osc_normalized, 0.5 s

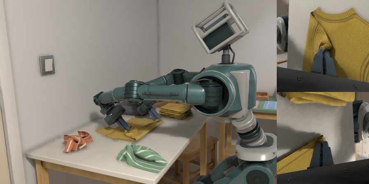R 407 -88 805, -71 -1 -71, -71 0 71, 3. L 473 149 807, -71 0 -70, 70 1 -71, 4. Base. Camera -171 1264 1237, 45 -87 -19, -89 -45 -4

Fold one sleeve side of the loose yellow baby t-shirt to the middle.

[0.004, -0.001, 0.003, 0.004, 0.011, 0.000, 0.67, 0.009, -0.001, 0.009, 0.000, 0.000, 0.000, 0.82, 0.000, 0.000, 0.000]
